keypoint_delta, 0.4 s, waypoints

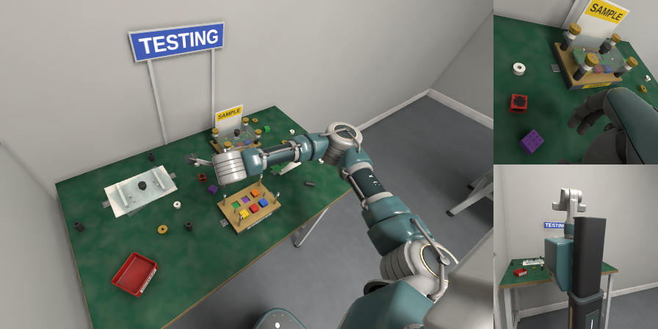R -6 606 457, -7 100 1, 16 0 99, 38, tips 15 20 124, 24 73 125, 6 73 125, -10 40 66, -21 39 60. Base. Camera 1460, 9 75 66, 99 -12 0

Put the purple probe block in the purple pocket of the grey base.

R455535504501501503531501494t500500500i500500500m500500500l500500500 B500500500
